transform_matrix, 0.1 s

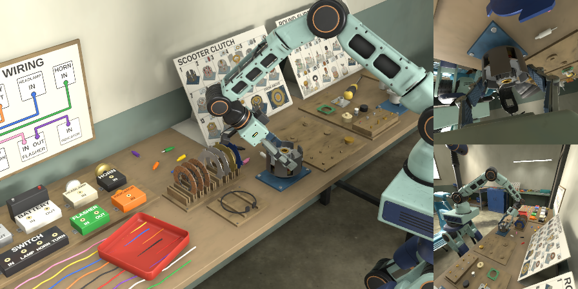R 439 25 896, -44 -53 -73, 77 -64 1, 108. Base. Camera -227 1211 1778, 52 -67 -53, -80 -60 -2
matrix: 0.469 0.767 -0.438 0.439 0.554 -0.642 -0.530 0.025 -0.688 0.006 -0.726 0.896; gripper: 0.108
base: 0.000 0.000 0.000

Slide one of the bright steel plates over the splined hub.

matrix: 0.471 0.767 -0.436 0.439 0.554 -0.642 -0.530 0.025 -0.687 0.008 -0.727 0.897; gripper: 0.118
